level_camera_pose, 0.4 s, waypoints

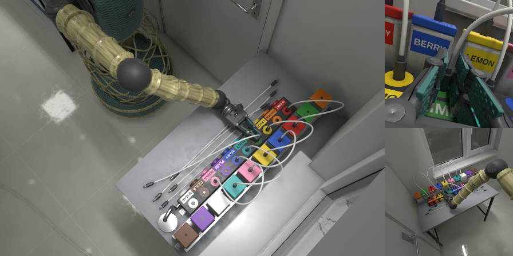R 232 1531 473, 70 0 -71, -71 0 -70, 14. Base. Camera 1630, -2 95 32, 100 2 0
R558883368570500429429500430014 B500500500

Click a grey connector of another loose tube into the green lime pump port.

R558882369570500429429500430026
